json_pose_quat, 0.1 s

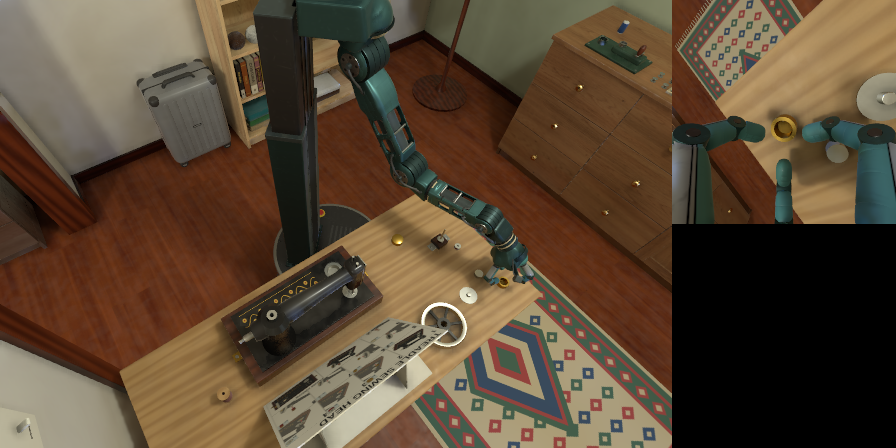R 585 -301 36, 24 -14 -96, -89 37 -28, 46, tips 0 -31 136, 27 15 137, -27 15 137. Base. Camera 126 -900 1113, -6 54 -84, 99 16 3
{"arm": {"position": [0.585, -0.301, 0.036], "rotation": [0.061, -0.549, 0.824, -0.126], "gripper": 0.046, "thumb": [0.000, -0.031, 0.136], "index": [0.027, 0.015, 0.137], "middle": [-0.027, 0.015, 0.137]}, "base": [0.000, 0.000, 0.000]}

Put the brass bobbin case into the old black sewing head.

{"arm": {"position": [0.586, -0.302, 0.034], "index": [0.027, 0.016, 0.137]}}
